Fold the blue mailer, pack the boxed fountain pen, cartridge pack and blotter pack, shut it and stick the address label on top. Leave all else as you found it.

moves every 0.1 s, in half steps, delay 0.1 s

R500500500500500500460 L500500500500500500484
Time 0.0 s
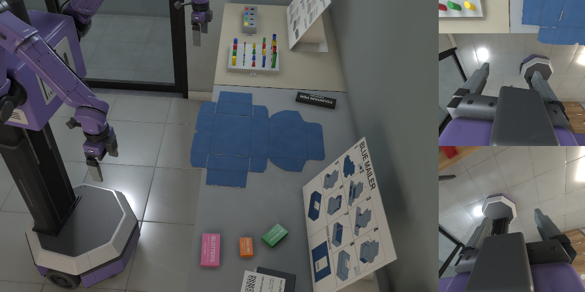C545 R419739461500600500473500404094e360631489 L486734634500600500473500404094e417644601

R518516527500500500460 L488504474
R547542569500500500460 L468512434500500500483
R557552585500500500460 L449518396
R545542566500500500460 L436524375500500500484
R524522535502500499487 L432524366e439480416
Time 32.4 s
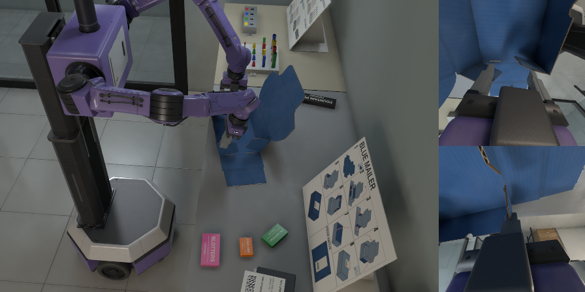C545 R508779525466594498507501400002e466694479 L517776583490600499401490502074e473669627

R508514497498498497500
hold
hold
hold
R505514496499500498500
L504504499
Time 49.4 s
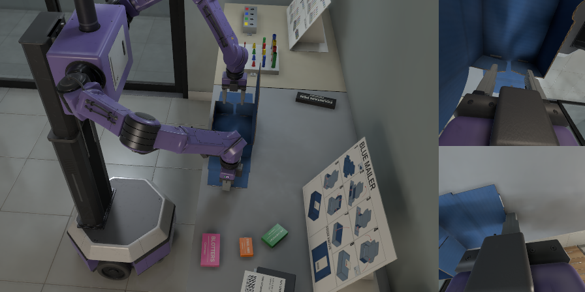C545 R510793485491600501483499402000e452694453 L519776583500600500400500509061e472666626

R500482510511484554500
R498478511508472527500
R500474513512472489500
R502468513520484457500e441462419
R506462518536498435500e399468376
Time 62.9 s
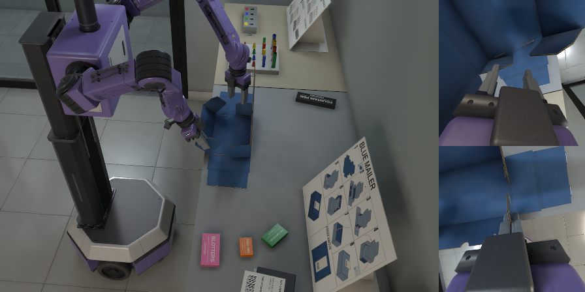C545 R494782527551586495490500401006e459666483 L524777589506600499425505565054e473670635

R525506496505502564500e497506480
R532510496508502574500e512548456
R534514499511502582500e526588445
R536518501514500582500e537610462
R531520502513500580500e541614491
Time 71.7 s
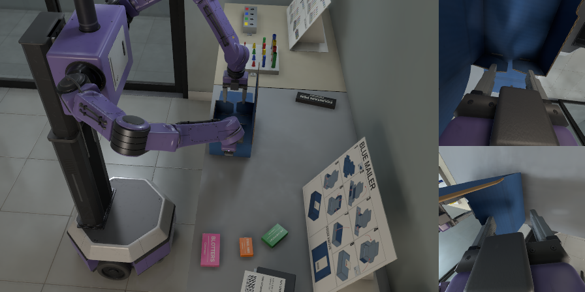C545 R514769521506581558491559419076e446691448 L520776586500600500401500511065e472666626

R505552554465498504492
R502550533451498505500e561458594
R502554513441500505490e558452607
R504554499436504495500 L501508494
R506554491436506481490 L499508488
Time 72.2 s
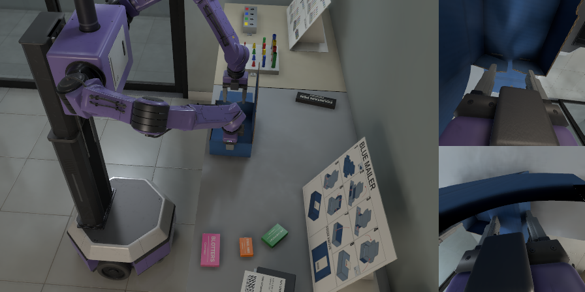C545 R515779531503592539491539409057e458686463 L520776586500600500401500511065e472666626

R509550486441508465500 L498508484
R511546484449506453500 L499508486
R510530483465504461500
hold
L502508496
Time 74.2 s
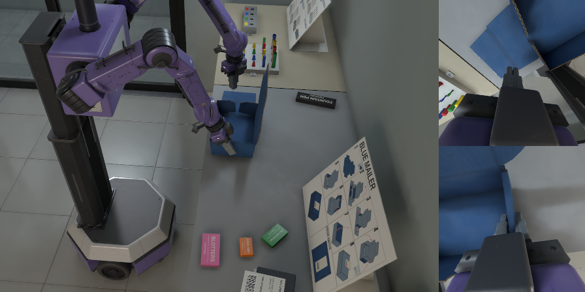C545 R518787526548588494491498400017e461664506 L519772604500600500424500435001e466657629

R500504497494500499492 L521536582501402502500
R499502498494500499492 L523538583503402500500
R499502498494500499493 L521538582502406499500
R500502500494498499493 L516530561502430499500
R500502500494498499493 L509518536500458500500
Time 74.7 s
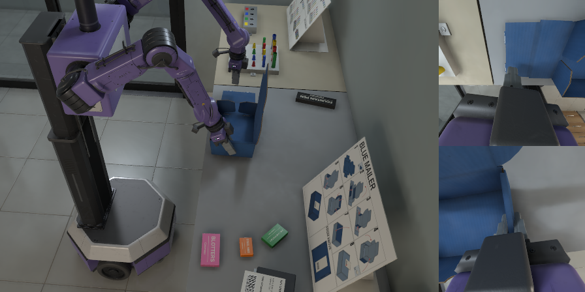C545 R518787526547588494490498400014e461664507 L523778619499600500480500402000e468660629

R500502500494498499493
hold
hold
hold
hold
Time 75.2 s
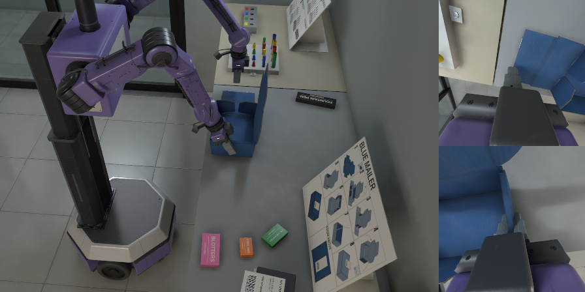C545 R518787526547588493491497400013e461664507 L524781624499600500498500400000e470662629

hold
R499510498496502495507 L510530507500502500500
R499516498496504491500 L518558514500504500500
R499522498496504488500 L518578514
R497526500498504487507 L514576509500504500500
R496530501499502488500 L508552504
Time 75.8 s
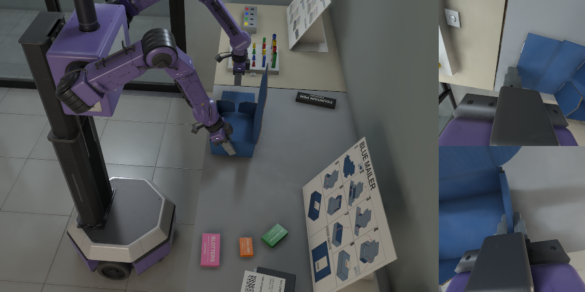C545 R518788525550586492489497401014e461665506 L526787625499600500497500400000e473668630

R497526500 L504530502
R497522500498500494500
R497520500498500497510
R497520500498500497503
R500518500498500497497
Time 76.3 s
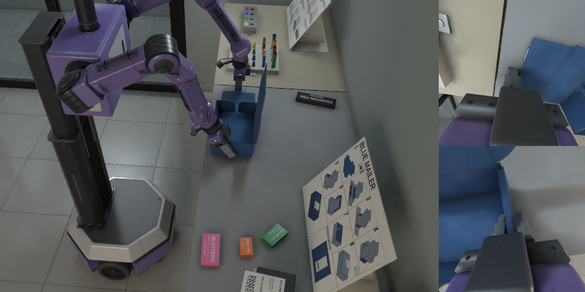C545 R517790525554584492489497401024e463668504 L526793626500600500495500400000e475673630

hold
R500514500498500494497
R498508501500500493497
R498502501502500493497
R498500501501500494497
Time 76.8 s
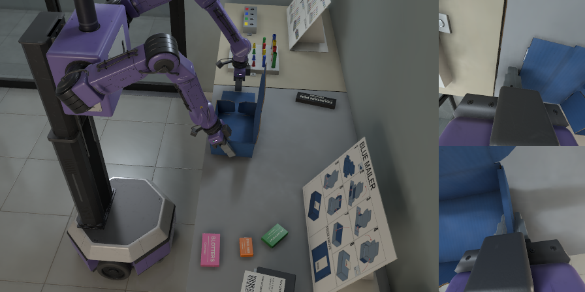C545 R517790525553584492489497401019e463668504 L526793626500600500495500400000e475673630

R501502502501500494497
hold
R503504500
hold
L502502499
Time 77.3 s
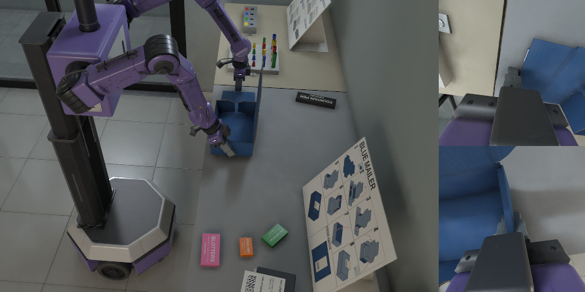C545 R517789526554584493489498401015e463668503 L526793626499600500495500400000e475673630

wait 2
L503502490
L501502482
L501500482500498507500
L499498486500498517500
L500494493501500532500
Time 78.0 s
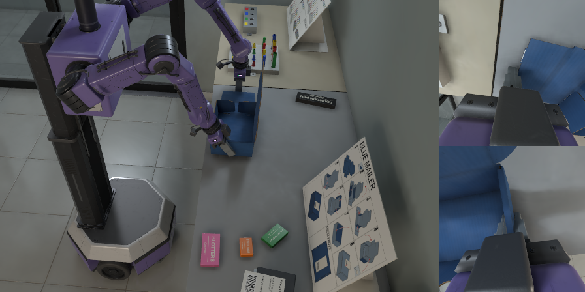C545 R517789526554584492489498401014e463668503 L527793624498600500496500400000e475673629

L500492493501500544500
L500490493501500557500
L498488491501502562500
L497484492502516549500
L495480494499528526500
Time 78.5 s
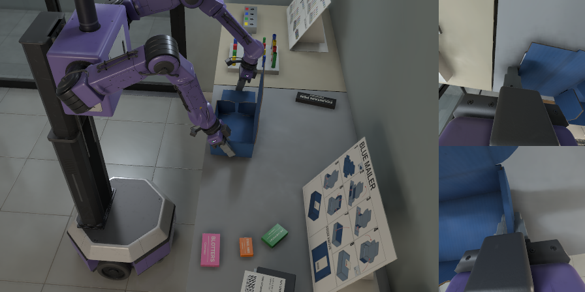C545 R517789525554584492488499401015e463668503 L527791623468595502496500400000e480689627

L496478491484524495500
L498476487465512467500
L499470478441498449500
L500462470427492440500
L500448457425486454500
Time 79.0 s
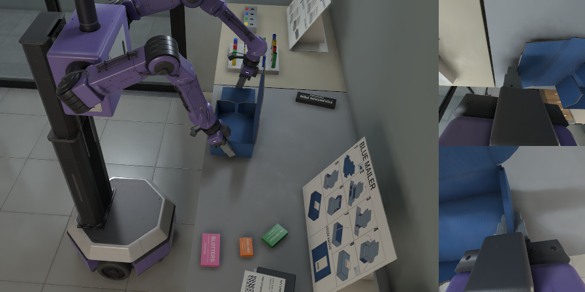C545 R517789525554584493489499401015e463668502 L526787622477597488485484402000e475677639

L498436451432484473520e443480631
L497432450447486493500e457498595
L496438455458488501536e468504567
L496446455466492505500
L497454452471494504520
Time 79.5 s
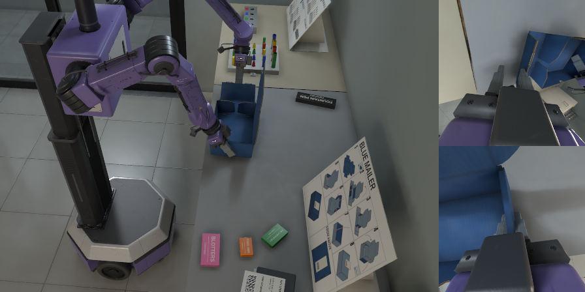C545 R517789525554584493489499401015e463668502 L526777614494588453488452413040e467674656

L494460442480498503500
L494466432488500501520
L492476423
L492488416
L490498407
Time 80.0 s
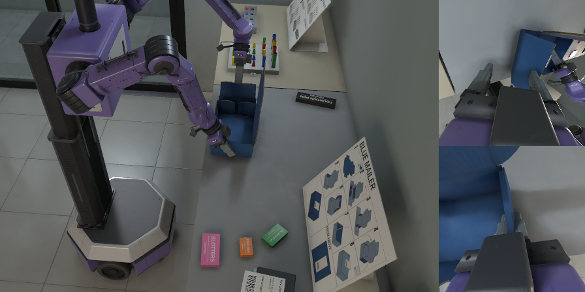C545 R517789525554584493489499401015e463668503 L524769602493581442491441419080e466672656

L488510398500500500496
L488528401504500499500
L490544410510500500500
L493552430522500499500
L494552449535500496491
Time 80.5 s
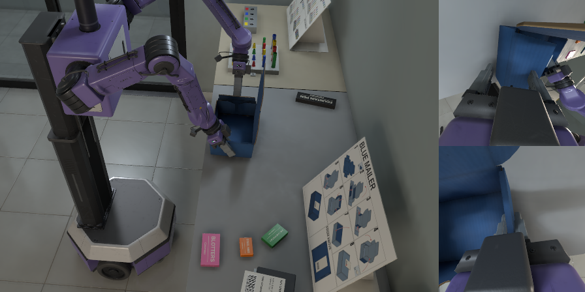C545 R517789525555584493489499401015e463668503 L523771585494582443491442419077e470672648

L497552470548500494500
L499552486558500491490
L503554500561496481500
L507552510560494470490
L511548514551492454500
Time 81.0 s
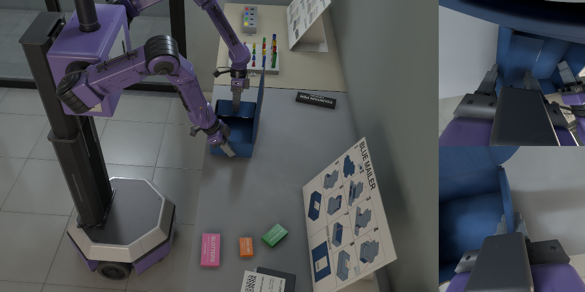C545 R517789525555583493489499401015e463668503 L522781579497595468490468406057e473668624

L512544516541494444500
L511530514526496455500e463490395
L508516511516498471500e480496447
Le498498497
Le507500522
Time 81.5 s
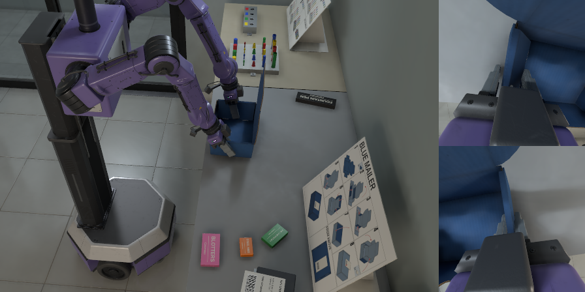C545 R517789525555584493489499401015e463668503 L523789581525597493489496401048e467665600

Le512502533
Le515504539
Le517504545
Le517508552
Le520512560
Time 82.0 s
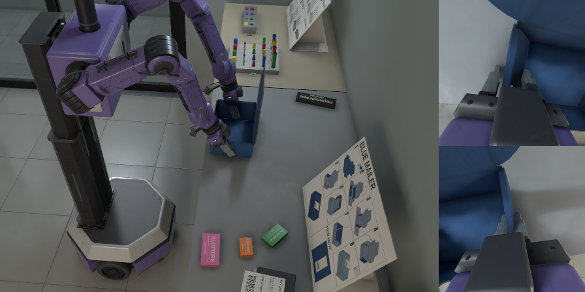C545 R517789525555583493489499401015e463668503 L523789581527596494489497401048e469665606

Le520518570
Le523524580
L503500500500500497489e521530582
L506500505504500485500e507508532
L510498510504500469500e489484468
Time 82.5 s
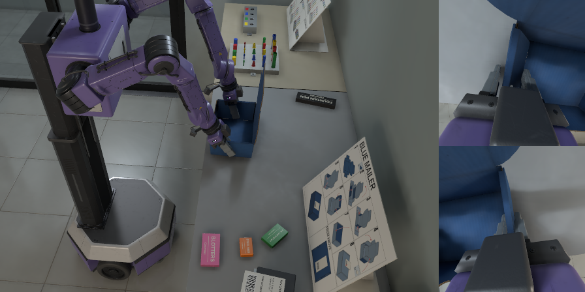C545 R517789526555583493489499401015e463668503 L523789581527596495489497401037e474669622

L511496514507500462491
L505496514505500464500
L505496516505500474490
L505498516504500482490
L505500514504500489490
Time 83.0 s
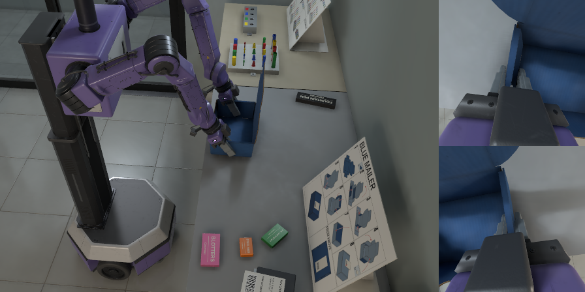C545 R517789526555583493489499401015e463668503 L524788583544590496489501401026e471666615

L506500511505500494490
L505502506505498496490
L504502505506498498491
L502504503506498498493
L502502503506500498493
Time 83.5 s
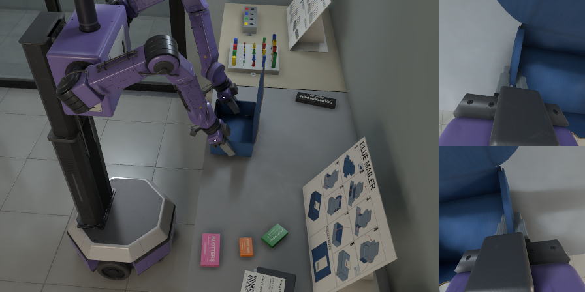C545 R517789526555583492489498401015e463668503 L524788584548588496489502401014e471666617

L501502502506500498493
hold
hold
L501510502504500495507
L501516502501500492500
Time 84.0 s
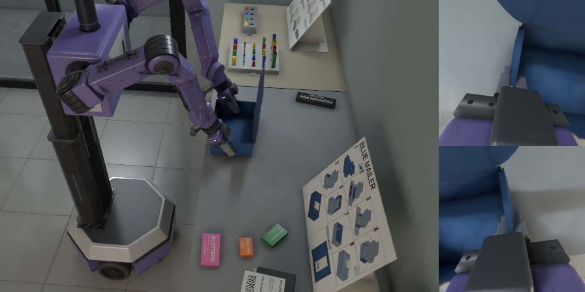C545 R517789526555583493489498401015e463668503 L524788584548588497489503401014e471666616

L501522502500500487500
L501526502498500487507
L500528503500500490500
L500524503500500490500
L500522503e508520501
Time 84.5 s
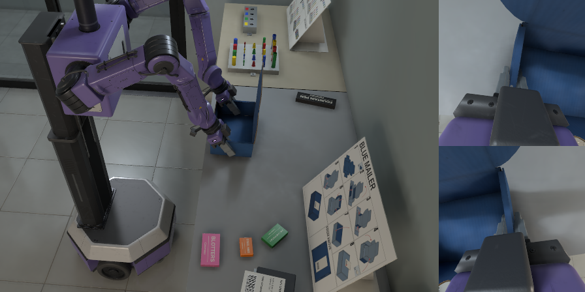C545 R517789526555583493489499401015e463668503 L525789584554584496489502401015e474670621

L498520501502500496510e508518497
L498520501502500496503e506516495
L498518501502500496497e508518501
hold
R502504499500500500512 L498516501501500494505
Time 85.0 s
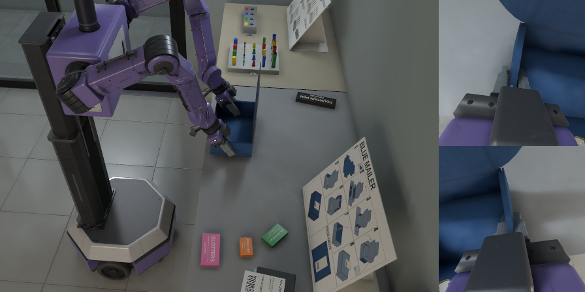C545 R517789526555583493489498401015e463668503 L524790584554584496489503401022e474669619

R503500500 L500504500498500497500
R506494501500500503500 L500492500497500500500
R507486500499500508500 L501482502499500506500
R506476501501500514500 L501474502500500510500
R503470500502500519500 L500470500502500516500e466452435
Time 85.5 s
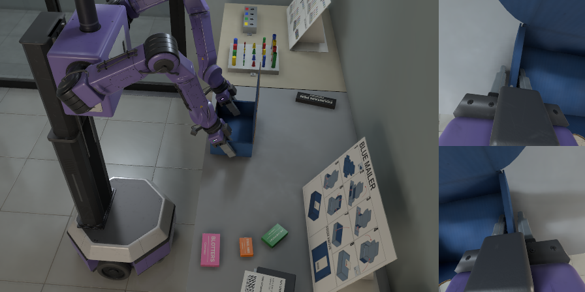C545 R518788526552585492489498401027e462667504 L524789585552585496489502401027e473668620

R503466500503500520500e477464530 L498466501503498520500e457450417
R503466500503500520500 L500466500503498520500e454456409
R504468502503500520500 L508464494502498519500e472470463
R502468503504500522500 L510464493500500517500e500488543
R504456502504502535500 L508452494501500532500
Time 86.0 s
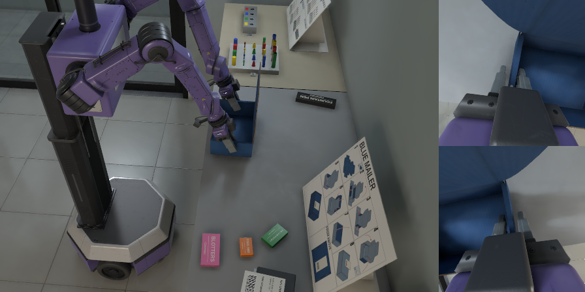C545 R518782525541591493489498401027e458661508 L524782585541591498489503401027e466660607

R503438500506502551500 L504438499506498551500
R494434495498502564500 L494434509515496564500
R479442486482504569500 L482442519531496564500
R473470480477502555500 L478466521535498549500
R478500481479502536500 L482498519527500530500
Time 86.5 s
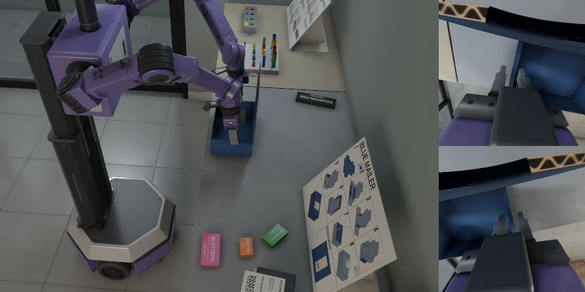C545 R517771524506599488488488401027e461666490 L524771586508599511490511401027e471665627

R486522488489500518500 L491522514
R495536494e515530506 L496536511
R498534497e511524502 L499534506
R500528497e510520500 L501528502501500502500
R500524497e507516500
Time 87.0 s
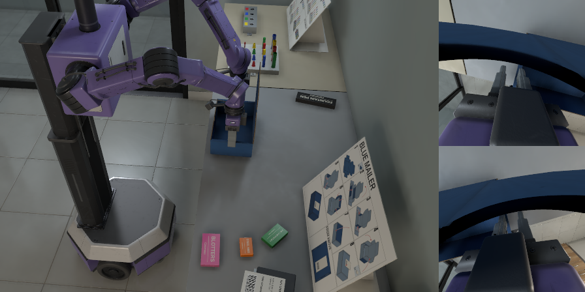C545 R516774523498599483489483402026e463670492 L523774588503599517489517402027e473668624

L500526503
hold
hold
R500518497 L501520504
R500492490 L502490509e495492514
R500466477 L507458520500502503503
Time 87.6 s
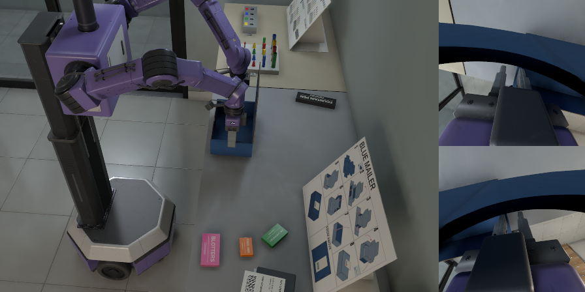C545 R516774523499599484489484402026e463670491 L523774588502599516489516402026e473669624

R499454448 L518432544494508502500
R496452415497500500510 L526414568488514501510
R491466379e465476421 L533414593484520502500
R491482352500500500512e461486405 L544428605481522504512
R496492335e456496395 L560456603481522504500
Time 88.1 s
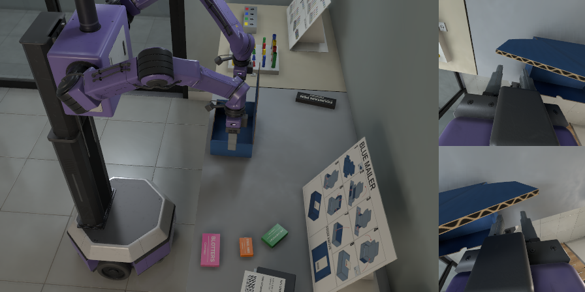C545 R515768512498598483490483402037e459665484 L526763596502599512483512402039e470664635

R496498335e457502403 L571488591484520505509
R494498376e467504430 L578532567488516504500
R495498426e481504462 L581568541
Re492500486 L588602517496504501500
L587618502
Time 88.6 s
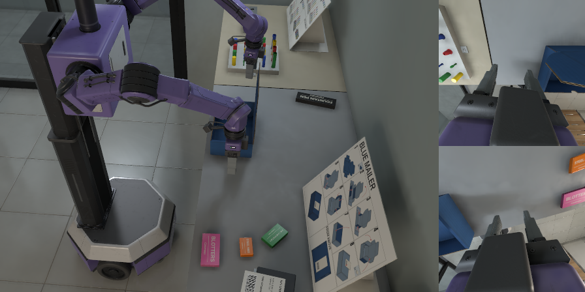C545 R514767485498599484489484402049e452665467 L539761612499600501471501404060e471673647

R502502499 L566596495
L538560494500500497503
hold
hold
hold
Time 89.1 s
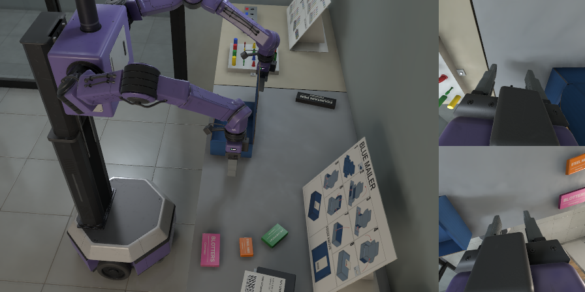C545 R514767484498599483490483402049e452665467 L551777613499600500470500405063e478689638

L502502499
hold
hold
hold
hold
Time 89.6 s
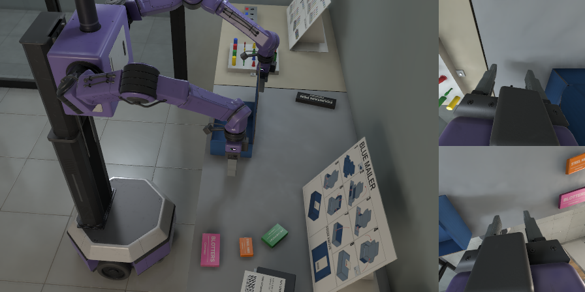C545 R514767484498599483489483402049e452665467 L551778613500600500470500405063e478689638

hold
hold
B503500500
B514500500
B528500500
